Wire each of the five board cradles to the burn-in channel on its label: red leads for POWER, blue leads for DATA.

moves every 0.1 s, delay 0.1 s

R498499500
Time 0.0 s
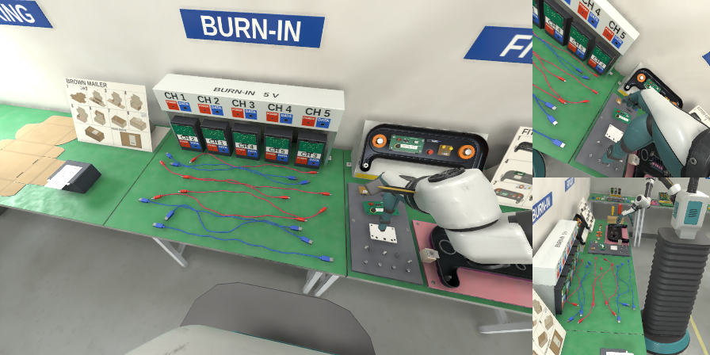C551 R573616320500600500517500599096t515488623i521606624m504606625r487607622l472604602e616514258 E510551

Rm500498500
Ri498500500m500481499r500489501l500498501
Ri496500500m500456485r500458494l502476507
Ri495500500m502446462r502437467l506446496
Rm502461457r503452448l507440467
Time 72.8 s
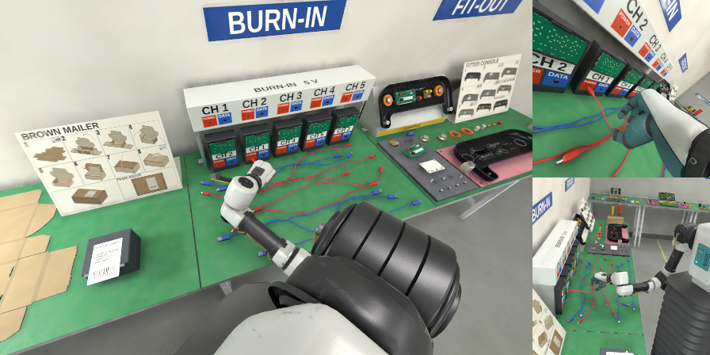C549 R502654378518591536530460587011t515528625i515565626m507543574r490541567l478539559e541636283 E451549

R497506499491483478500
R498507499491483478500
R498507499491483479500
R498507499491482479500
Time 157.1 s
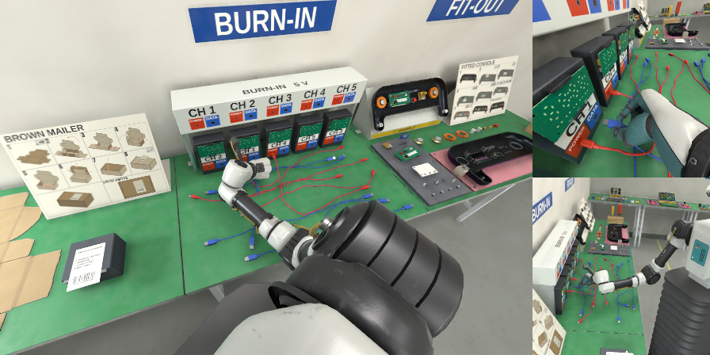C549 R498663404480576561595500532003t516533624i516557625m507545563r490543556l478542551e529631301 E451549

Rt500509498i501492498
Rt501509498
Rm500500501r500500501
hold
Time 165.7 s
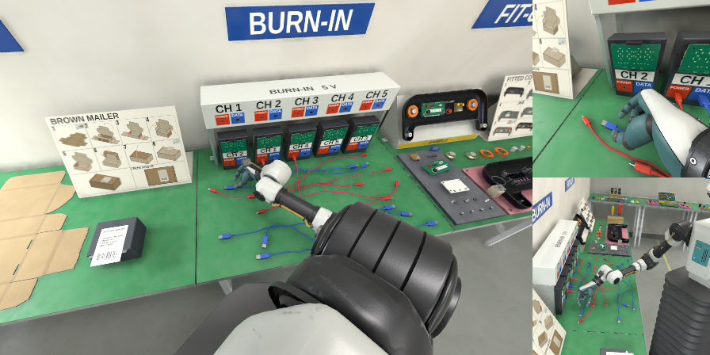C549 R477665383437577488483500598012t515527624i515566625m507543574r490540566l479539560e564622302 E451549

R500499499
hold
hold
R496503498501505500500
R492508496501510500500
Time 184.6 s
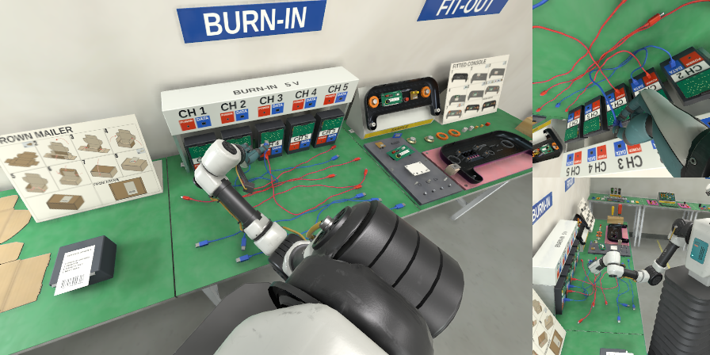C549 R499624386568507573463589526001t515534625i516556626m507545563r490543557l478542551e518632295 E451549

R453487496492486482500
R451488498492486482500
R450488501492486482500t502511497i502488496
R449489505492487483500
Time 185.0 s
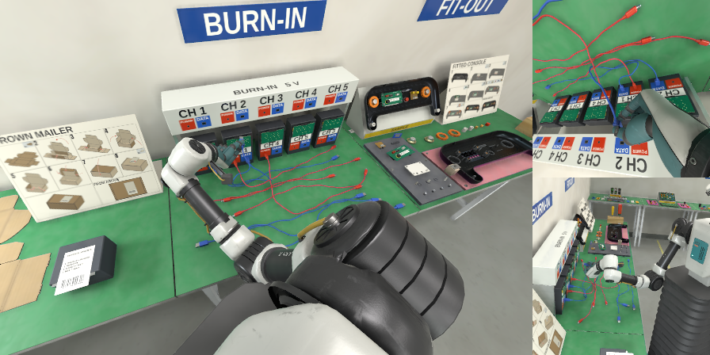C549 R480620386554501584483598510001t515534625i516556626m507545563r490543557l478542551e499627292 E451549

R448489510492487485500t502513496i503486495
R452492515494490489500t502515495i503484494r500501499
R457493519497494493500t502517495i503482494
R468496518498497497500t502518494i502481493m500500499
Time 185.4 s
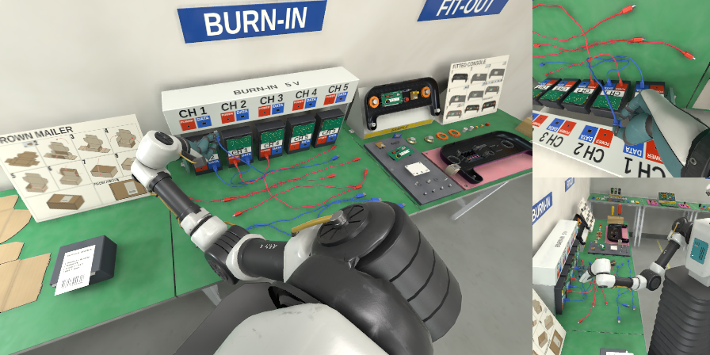C549 R460617392543500590499600501001t515535625i518556627m507545563r490543556l478542551e486617297 E451549

R478497514499499499500t502519493i502478491
R489498508t502516494i502481492l501500499
Rt502511496i502486495
R500498499t502510497i501489496
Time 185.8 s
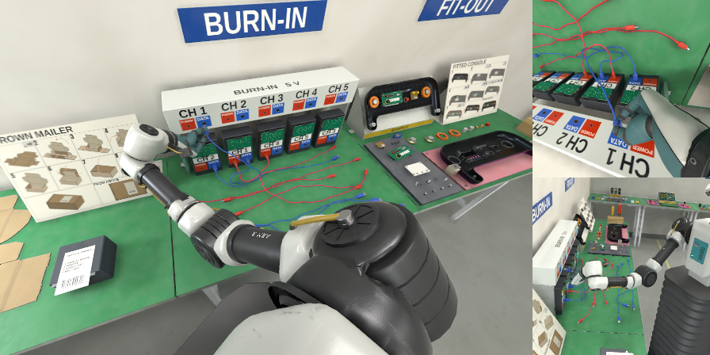C549 R454617396542500591500600500001t515534624i516556626m507545562r490543556l478542551e482612301 E451549

Rm500500501
Rl500500501
Rr500499501
hold
hold
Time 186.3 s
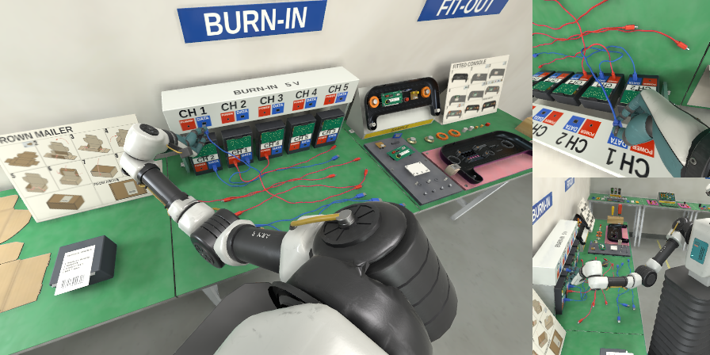C549 R454616396542500591500600500001t515534625i516556626m507545563r490542557l478542551e482612301 E451549

hold
R500497501497501501500
R499496504493503501500
R498496506
R497498506
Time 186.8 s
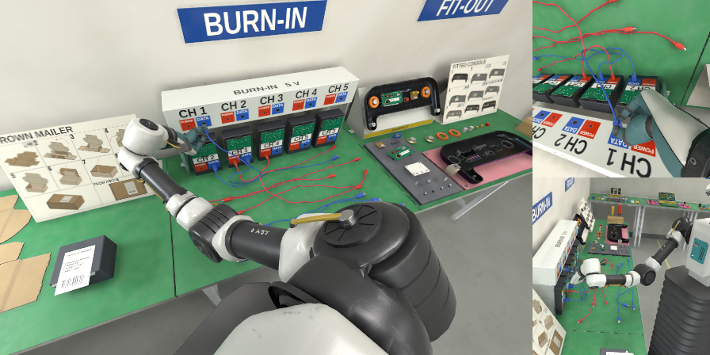C549 R454616398544506590499600494001t515534625i516556626m507545563r490542557l478542551e480608304 E451549

R498499506
R498497506
R498497506499500500500
R498497505498500500500t500510497
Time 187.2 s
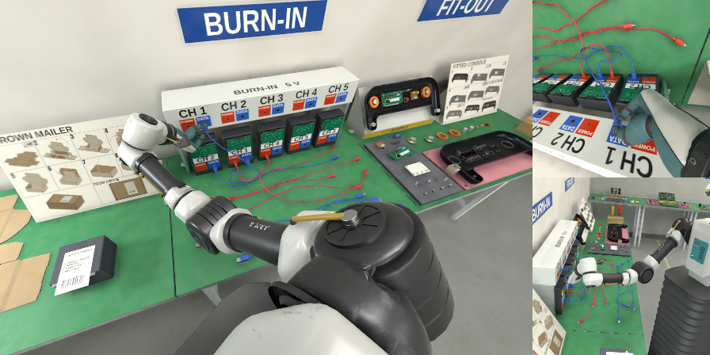C549 R453616401544507589499600493001t515534625i516556626m507545563r490542557l478542551e479606306 E451549

R498496503498500500500
R499497501t500512497i502486496
Rt500514496i503485495r500501499
Rt500515495i503482493
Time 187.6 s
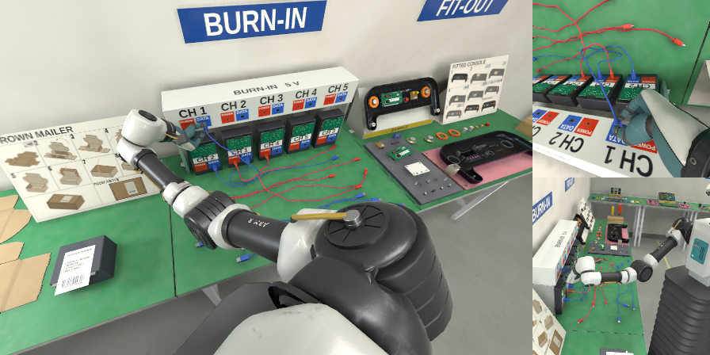C549 R453616402544508589499600491001t516534625i516556627m507545563r490543557l478542551e478605308 E451549

Rt500517494i503481492m500500499
Rt500519494i503480492l500500499
Ri504479492
R499498502t502526489i504472487
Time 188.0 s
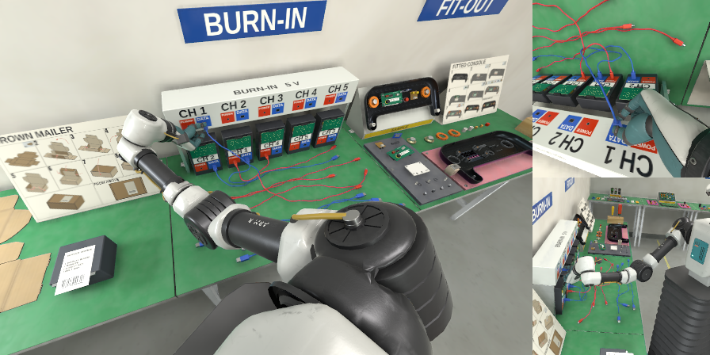C549 R452616402544508589499600491001t517535625i520556627m507545563r490543556l478542551e478604308 E451549

R499498503498500499500t501528488i502470485
R498497506498499499500i506469485
R497497506498499499500
R497497507
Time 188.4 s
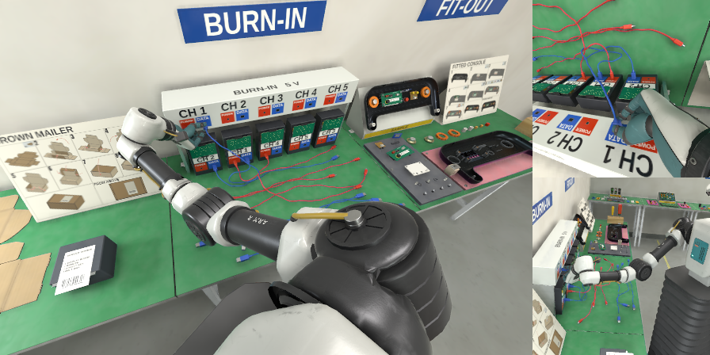C549 R452616403544510589501599489000t517536624i516556627m507545563r490543556l478542551e477602310 E451549

R497496509
R497496510
R497496511t501527488
R497496511
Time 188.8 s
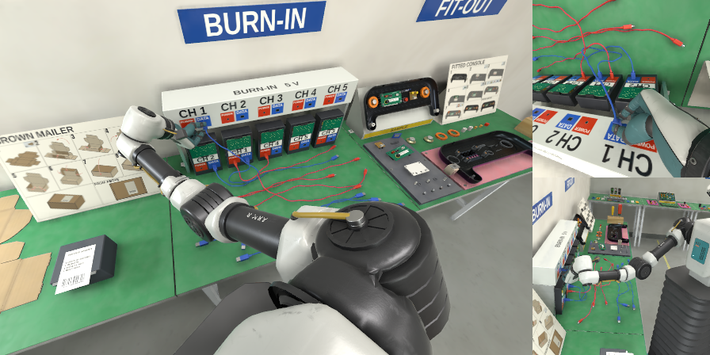C549 R451616405545511589501599488000t517536624i516557627m507545563r490543556l478542551e477600312 E451549

hold
R498496507
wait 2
R498496508
R497496509
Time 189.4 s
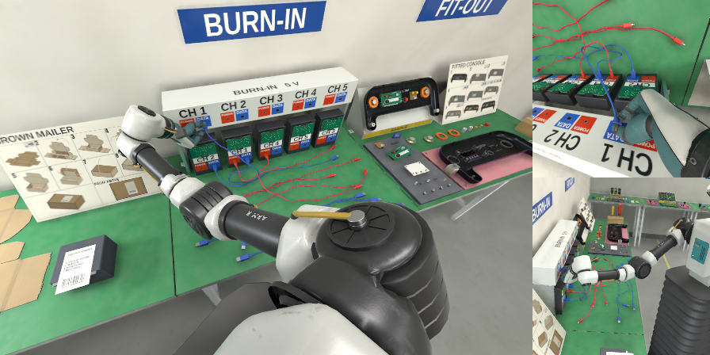C549 R451616405545511589501599487000t518537624i516557627m507545563r490543556l478542551e476600312 E451549

hold
R497496510
hold
hold
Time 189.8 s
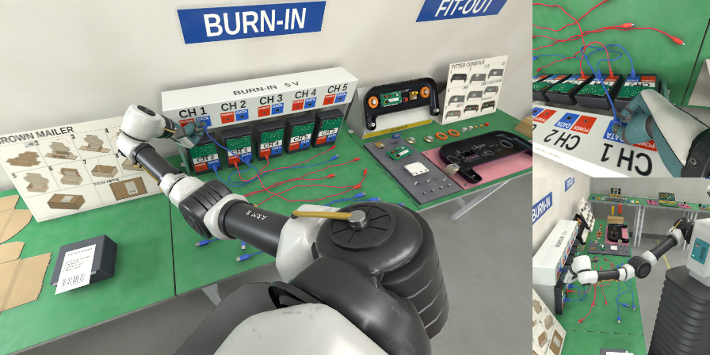C549 R451616406545511589501599487000t519537624i516557627m507545563r490543556l478542551e476599313 E451549

hold
R499496507t500520492i504475489
R500496505t500507498i501491498
R501496502t500499500i500501500
R501496499t500496500i499502500
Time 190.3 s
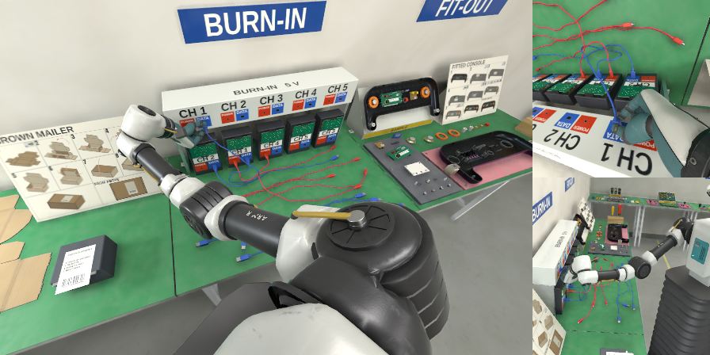C549 R451616405544511589501599488000t519537624i516559627m507545563r490543556l478542551e477600311 E451549

R502495493t499494500i499503499
R503493486t498489500i499510498m500499505r500498503l501498504
R505489473t497495500i499508497m500499504r500499503l500499503
R509486462m500499507r500498506l501498506
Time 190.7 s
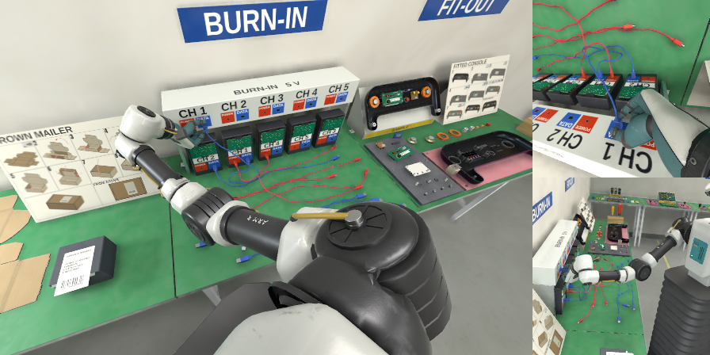C549 R453614400544510589501599488013t517528624i515568625m507544566r490542558l478540553e478604306 E451549

R521486453501501501500i500499500r500499504l500499503
R534489453502504503500i500497501m500501504l500500503
R545499464505509507500m500500502r500500502l500500502
R550507477509513511500t499500500m499500502
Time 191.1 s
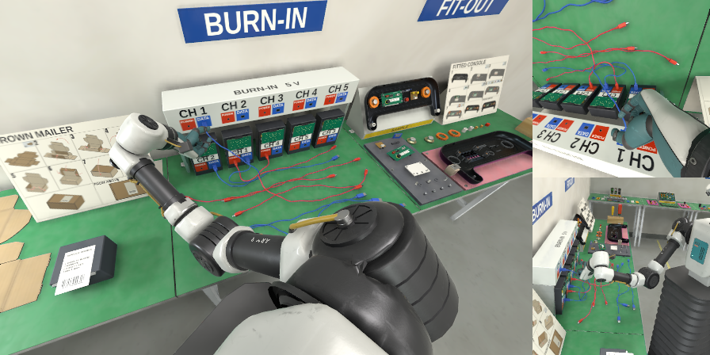C549 R464611384547510588495599491012t516528624i515566626m507544571r490541563l478540557e484617295 E451549

R553513489511516514500m499500502r500500502
R551514494512516516500i500499500m500500502r500500502l501500501
R548514498512517516500m500500502
R546515499512517516500
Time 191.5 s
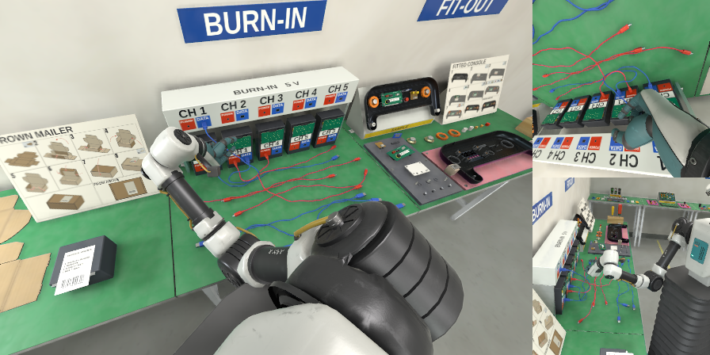C549 R485617380563509577474596510011t515528624i515566626m506543574r490541565l479539559e499627292 E451549

R545515502512517516500r500499501l500500501
R544515504512517517500
R543516507512517517500
R543518509512517517500
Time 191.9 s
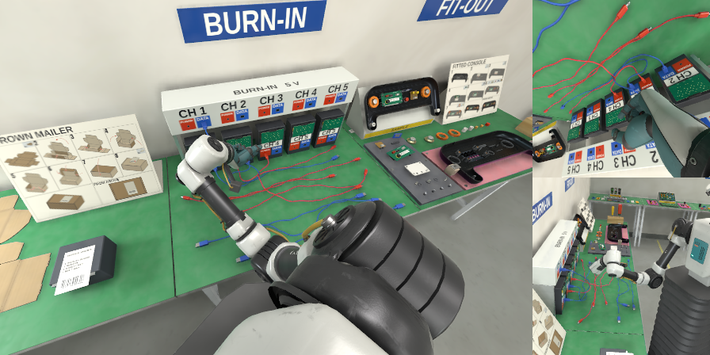C549 R503624382577514563458585532011t515528624i515565626m506543574r490540566l479539560e518632296 E451549

R542520511512517517500
R542521514511517517500
R541524517511516517500
R540526520511516516500
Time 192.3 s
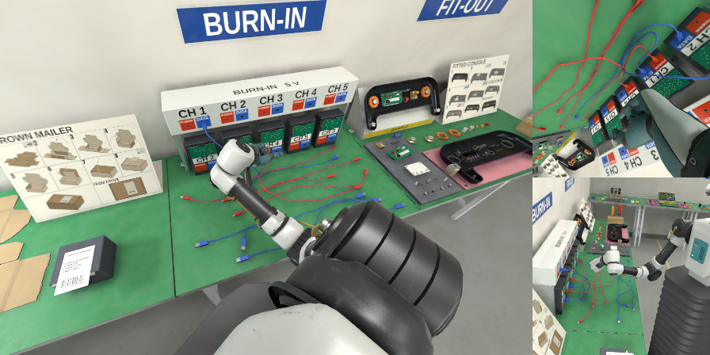C549 R520633387585524547451568555011t515528624i515565626m506543574r490540566l479539560e540630301 E451549

R541529522511516516500
R540529523511515515500
R537528522510513513500
R533526520508510511500
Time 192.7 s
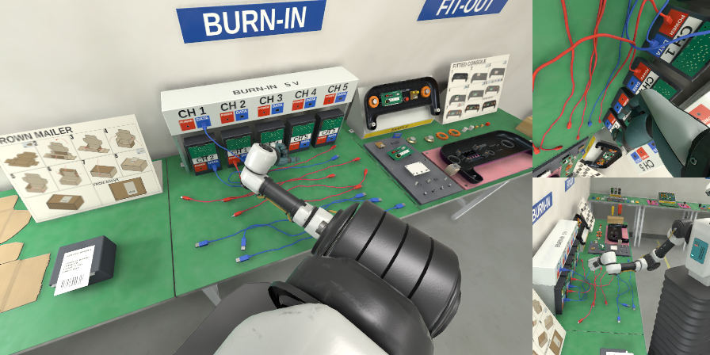C549 R535646396587535533452549573011t515528624i515565626m506543574r490540566l479539560e557624306 E451549

R524521517506507508500
R515516514504505505500
R506509508
hold
